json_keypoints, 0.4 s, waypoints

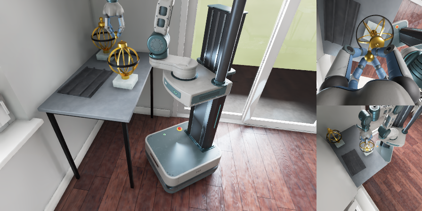R 360 -283 1106, 1 -1 -100, -44 90 -1, 23, tips 0 -20 157, 21 0 157, 0 21 157, -21 0 157. Base. Camera 653 804 1457, -37 -69 -62, -89 46 2
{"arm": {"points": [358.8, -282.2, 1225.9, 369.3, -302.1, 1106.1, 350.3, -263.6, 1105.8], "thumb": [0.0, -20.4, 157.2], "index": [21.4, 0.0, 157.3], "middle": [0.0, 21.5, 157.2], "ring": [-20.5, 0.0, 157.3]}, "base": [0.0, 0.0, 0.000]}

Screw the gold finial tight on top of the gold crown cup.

{"arm": {"points": [325.4, -289.4, 1220.2, 332.0, -302.0, 1100.3, 319.1, -276.9, 1100.2], "thumb": [0.0, -13.8, 154.3], "index": [10.6, 0.0, 152.5], "middle": [0.0, 10.6, 152.2], "ring": [-9.7, 0.0, 152.4]}}
